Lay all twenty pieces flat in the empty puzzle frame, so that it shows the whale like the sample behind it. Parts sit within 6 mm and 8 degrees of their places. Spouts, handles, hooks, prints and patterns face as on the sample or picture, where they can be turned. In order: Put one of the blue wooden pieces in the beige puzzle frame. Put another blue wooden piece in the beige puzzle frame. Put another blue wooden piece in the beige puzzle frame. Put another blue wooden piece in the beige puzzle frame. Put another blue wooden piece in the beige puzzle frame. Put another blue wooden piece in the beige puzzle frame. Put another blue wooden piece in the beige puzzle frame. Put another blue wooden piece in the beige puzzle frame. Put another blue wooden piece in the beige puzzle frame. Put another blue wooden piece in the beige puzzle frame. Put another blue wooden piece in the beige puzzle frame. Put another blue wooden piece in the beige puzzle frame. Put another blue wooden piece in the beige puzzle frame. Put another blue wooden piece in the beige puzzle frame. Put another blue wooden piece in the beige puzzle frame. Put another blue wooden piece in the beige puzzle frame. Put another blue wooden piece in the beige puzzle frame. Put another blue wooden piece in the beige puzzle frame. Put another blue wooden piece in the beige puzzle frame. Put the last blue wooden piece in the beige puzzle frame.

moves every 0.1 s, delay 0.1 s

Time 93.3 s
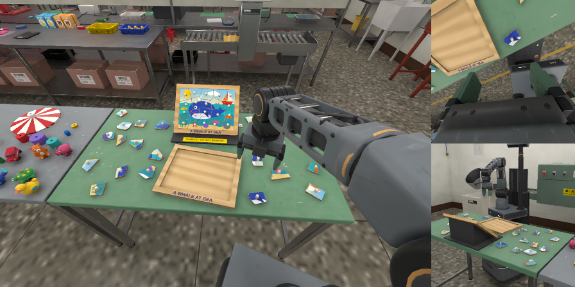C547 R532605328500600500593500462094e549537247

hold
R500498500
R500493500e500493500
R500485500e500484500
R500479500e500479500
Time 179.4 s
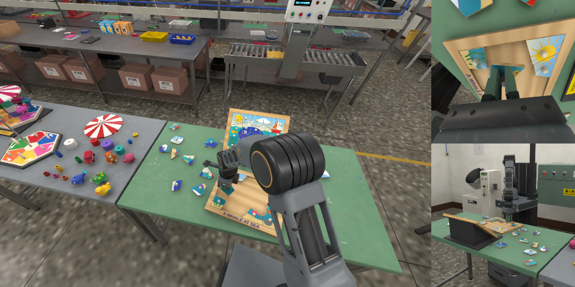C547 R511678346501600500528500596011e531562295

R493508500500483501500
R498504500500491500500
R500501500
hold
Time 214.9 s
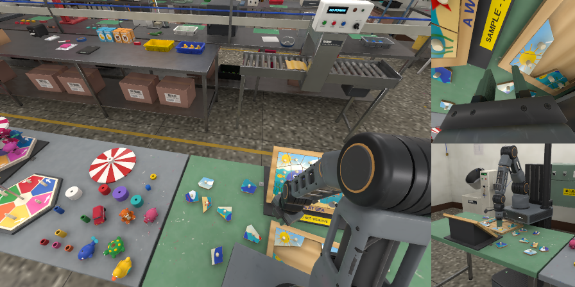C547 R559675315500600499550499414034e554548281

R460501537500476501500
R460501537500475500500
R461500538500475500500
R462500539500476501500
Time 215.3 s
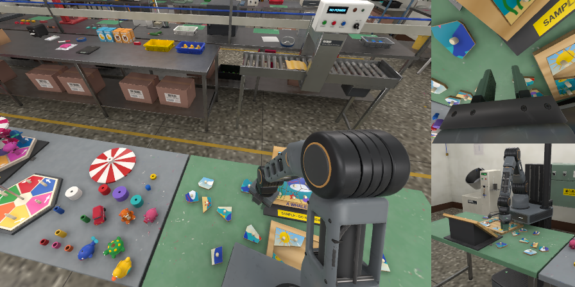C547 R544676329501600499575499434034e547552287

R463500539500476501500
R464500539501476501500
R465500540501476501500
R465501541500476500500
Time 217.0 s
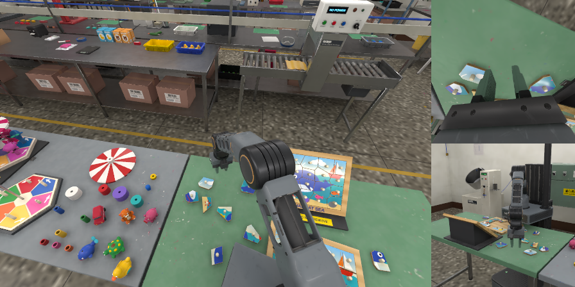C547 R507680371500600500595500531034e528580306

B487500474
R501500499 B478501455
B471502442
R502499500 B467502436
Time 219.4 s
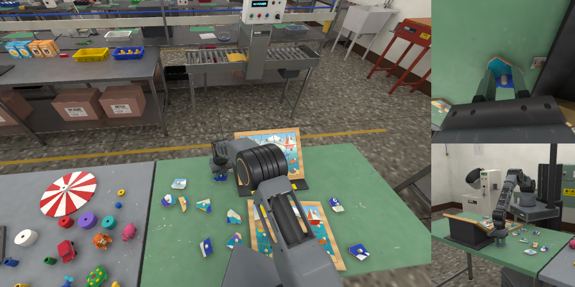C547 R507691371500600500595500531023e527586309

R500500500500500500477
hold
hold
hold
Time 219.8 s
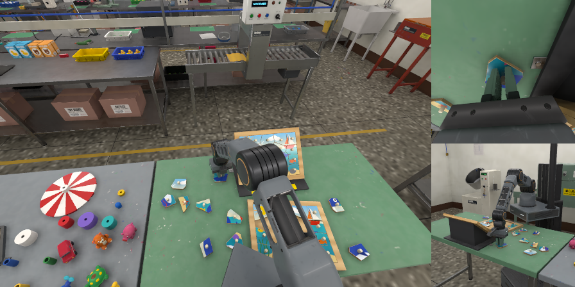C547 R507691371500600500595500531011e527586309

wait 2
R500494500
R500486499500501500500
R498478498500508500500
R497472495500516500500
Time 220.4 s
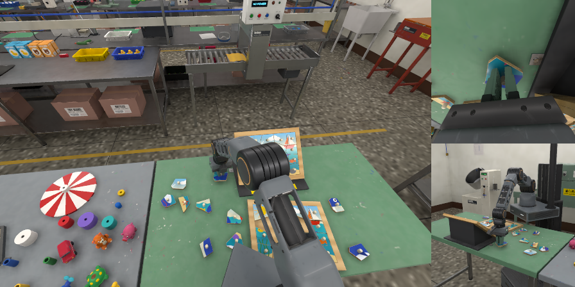C547 R507687370500600500596500529011e527584308

R503465487500524500500
R511460479500530500500
R522463472500532500500
R530470467500533500500
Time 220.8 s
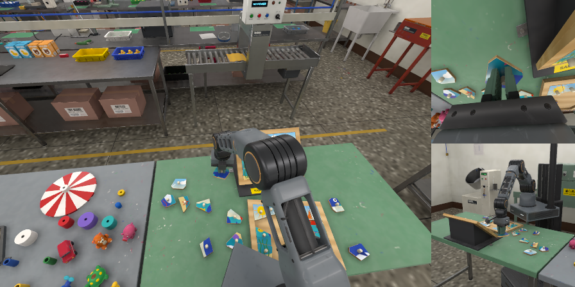C547 R509671364500600500600500491011e529571302

R536480465499533500500
R540488464499533500500
R543494464499534500500
R544498464500533500500
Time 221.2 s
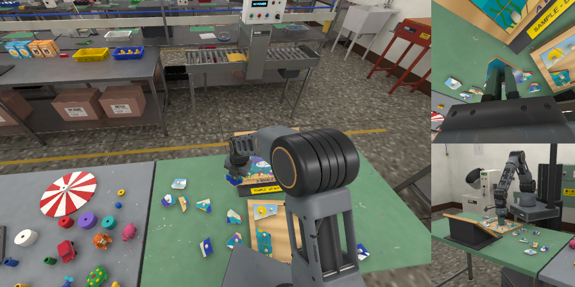C547 R525663349500600500583500445011e538556290

R544500465500533499500
R544500465499533499500
R543500465499533500500
R543501464500533500500
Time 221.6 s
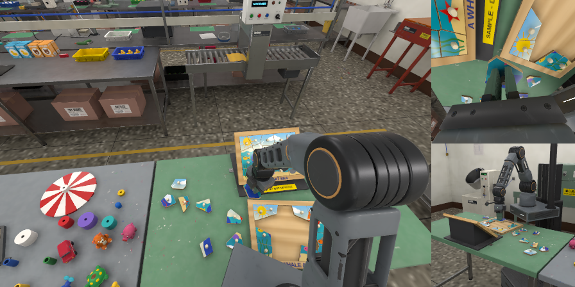C547 R544663333500600500546500411011e547548281

R544501464500533499500
R544500465500533499500
R544500465500533500500
R543501465499533500500
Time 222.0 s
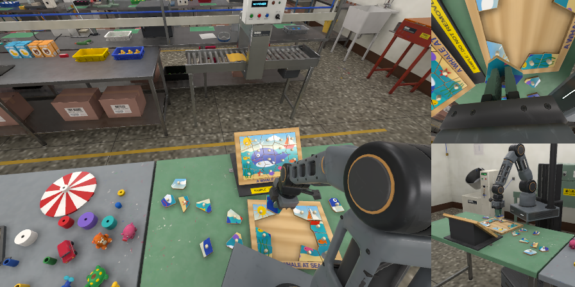C547 R565663316499600501492501400011e556542270

R543505466499533499500
R543511467499533499500
R540521469500533499500
R535529472500533499500
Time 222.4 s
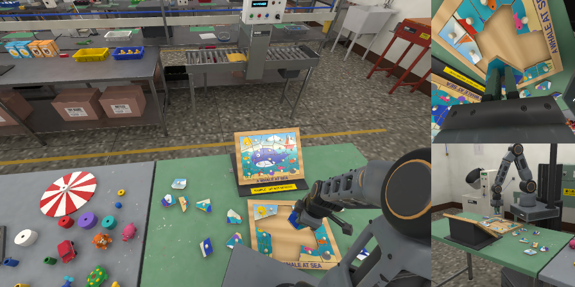C547 R581666303499600500450500413011e562542266

R525531480499533499500
R515529488500531500500
R507521495500525500500
R503512498500517499500
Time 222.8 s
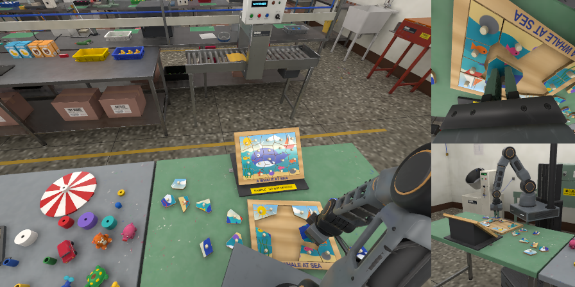C547 R590679295499600500416500446011e574548273

R501506500500509499500
hold
hold
hold
R500505499
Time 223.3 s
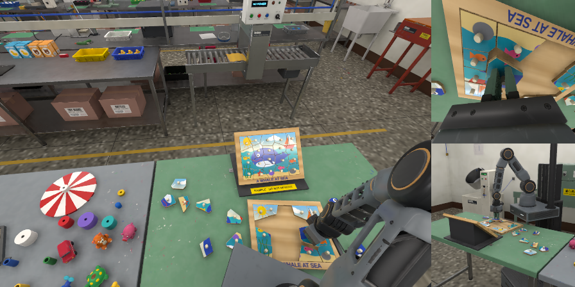C547 R590681295500600500410500457011e576550276

R500510499
R501510500
R501508500501500500500
R500506500
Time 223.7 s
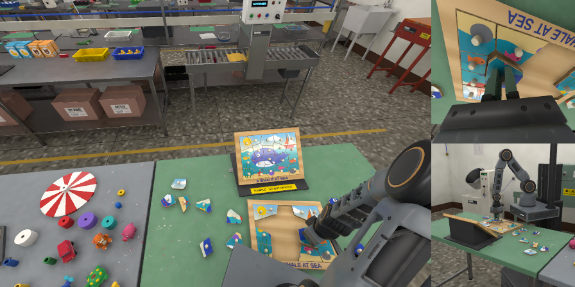C547 R590685295500600500410500456011e578552278

R500505499
R501505499
R503505498
R503505498
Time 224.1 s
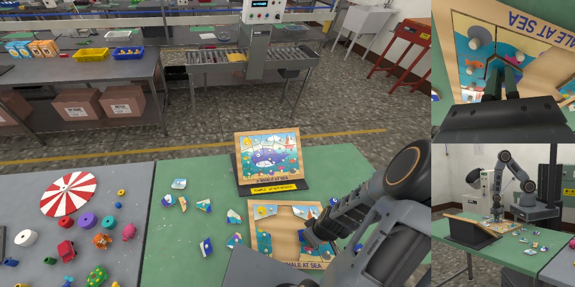C547 R591687295500600501410501456011e580554280

R502504498
hold
R500501500
hold
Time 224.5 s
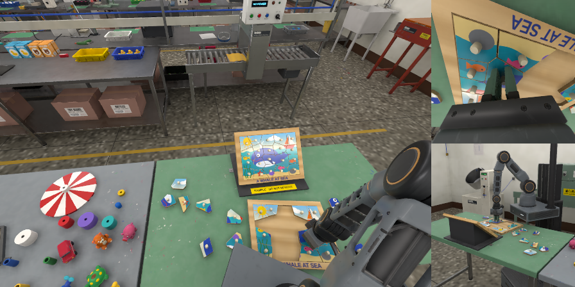C547 R592688294500600501410501457011e582555281

hold
R500501500500500500511
hold
hold
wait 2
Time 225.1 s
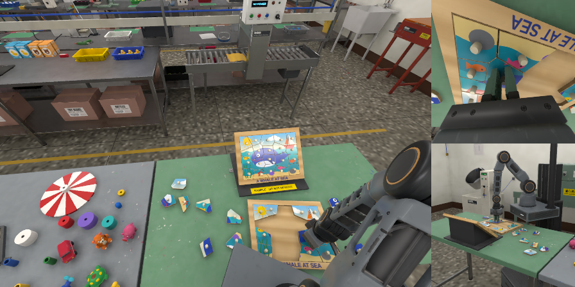C547 R592688294500600501410501457011e581555281

hold
hold
hold
R500493500
R499485500500499500512
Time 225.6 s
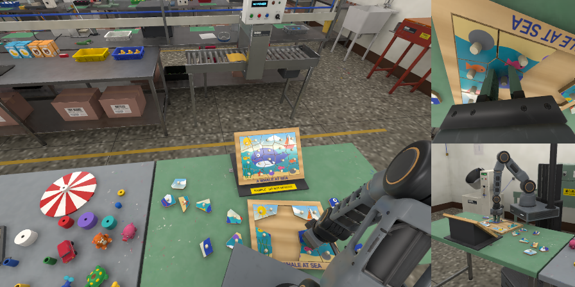C547 R592689294500600501410501457022e582555281

R495479501500496500500
R488477504500491500500
R476479509499486500500
R464483513499483500500
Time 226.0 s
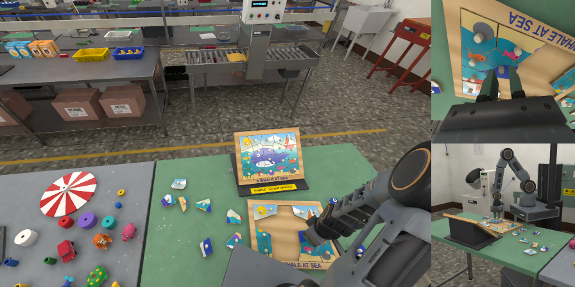C547 R589681295500600501413501450028e575549275

R456490516500482501500
R452496517500482501500
R451500519500482501500
R451500519500482500500
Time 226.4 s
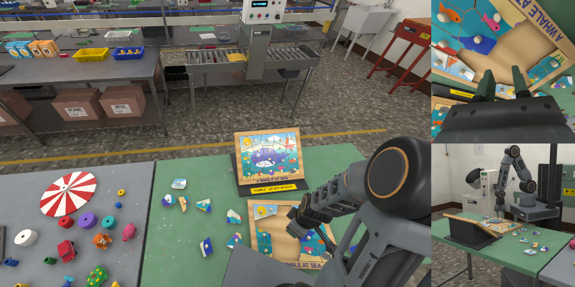C547 R571676301500600500429500429034e562545275

R451500518500482500500
R451500518500481501500
R451501519500481501500
R451501518500482501500
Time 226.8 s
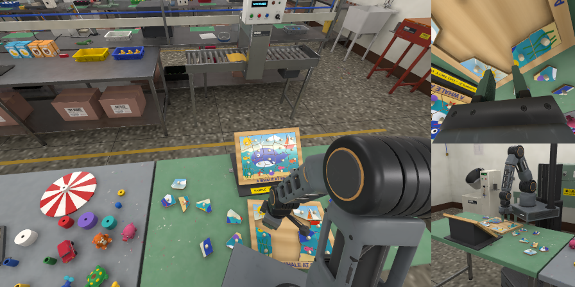C547 R550675309501600500451500413034e550546278

R450501518500482501500
R451501518500482501500
R451500519500481501500
R451500518500481501500
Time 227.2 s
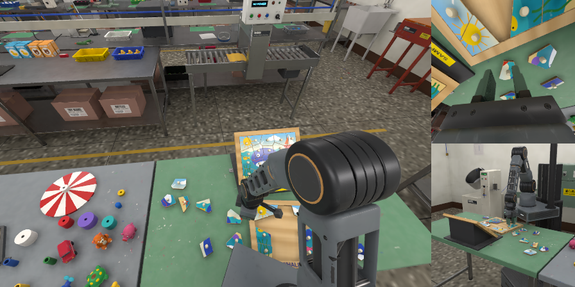C547 R529676317500600500477500403034e539549281

R451500518500482501500
R451501518500482501500
R451502518500482500500
R453504518500482500500
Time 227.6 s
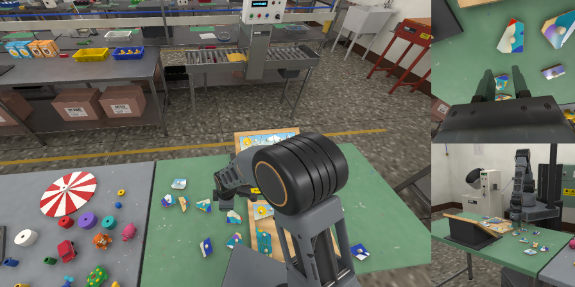C547 R508676325500600500505500400034e528554284

R461507515500482501500
R472509511500482501500
R484509507500486501500
R492508503500490500500
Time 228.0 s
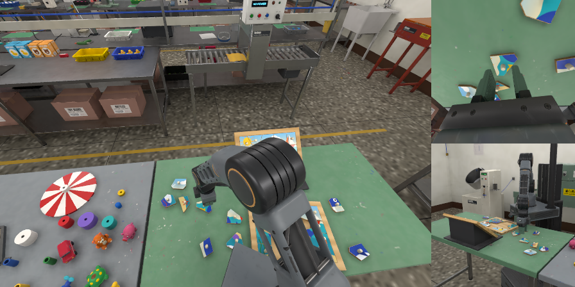C547 R491678331500600500532499405034e519561288

hold
R500501500
hold
hold
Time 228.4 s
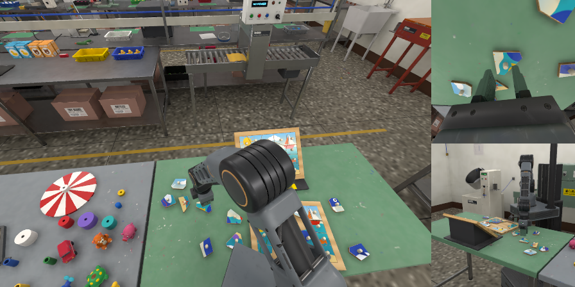C547 R489680332500600500540499408034e517563289

R501506499
R502512499
R503516499
R502516499
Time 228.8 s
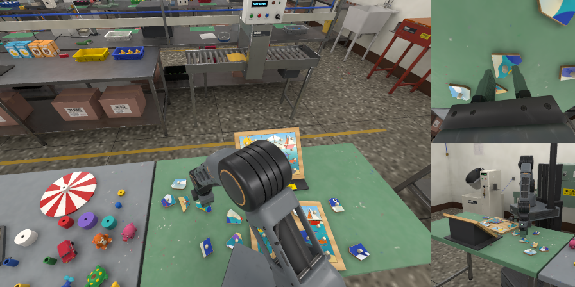C547 R489684331500600500540499408034e517565290

R502514498
R501512499501500501486
R501509500
R500505500500500500500
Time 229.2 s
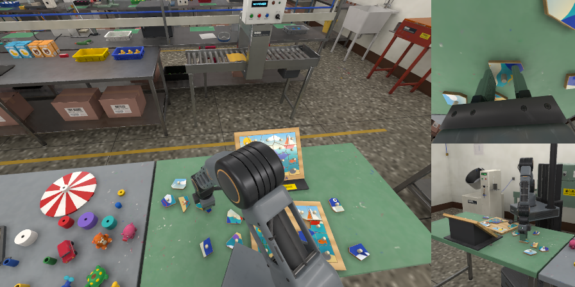C547 R490690331500600500540500408034e516568292

hold
hold
R500500500500500500480
hold
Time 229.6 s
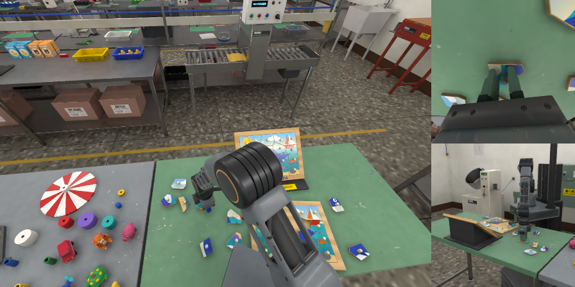C547 R490691331500600500540500408016e515569293

hold
hold
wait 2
R500494500
R501486500
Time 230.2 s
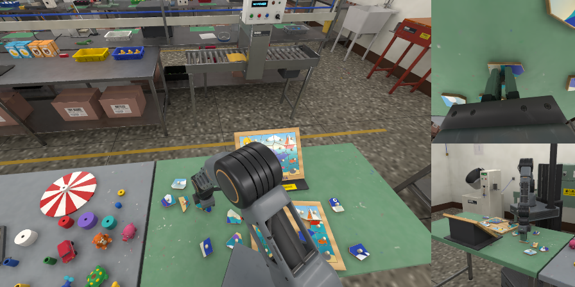C547 R490691331500600500540500408011e515569293

R505479498
R511475496
R523474492
R536477488
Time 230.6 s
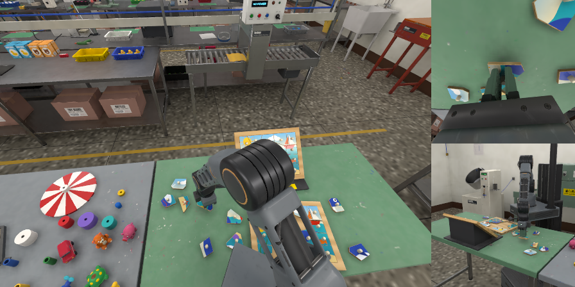C547 R492683330500600500540500408011e519563289

R545485484500501500500
R550494482
R552499482
R552500483
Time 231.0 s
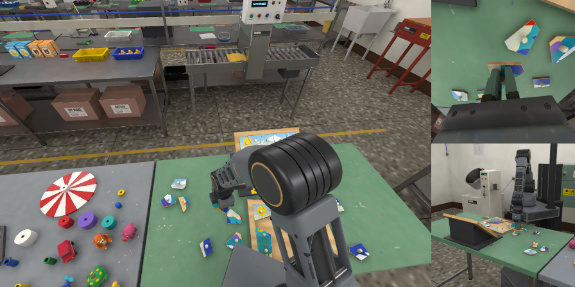C547 R510676324499600500539500408011e530553284

R552500482500501499500
R552501482
R552502482
R550504483
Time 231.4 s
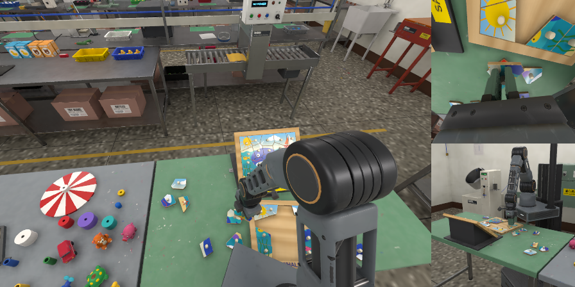C547 R533676316500600500539500408011e541549281

R541508486500501500500
R530512490
R518512494
R508509498
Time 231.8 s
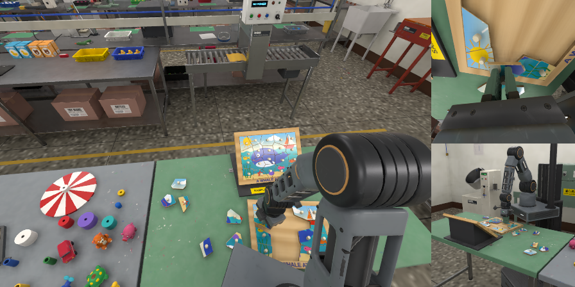C547 R550679310499600500538501407011e551548282

R502505499
hold
hold
hold
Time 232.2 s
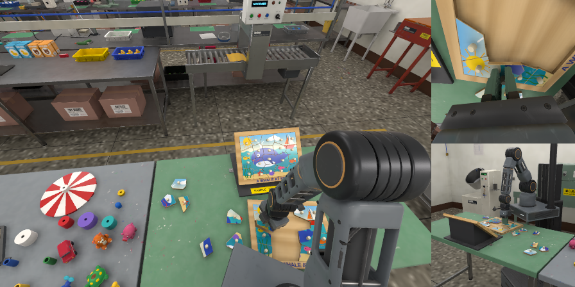C547 R553681309500600500538500407011e552550284

R500506501
R500511502
R501511501
R500508500
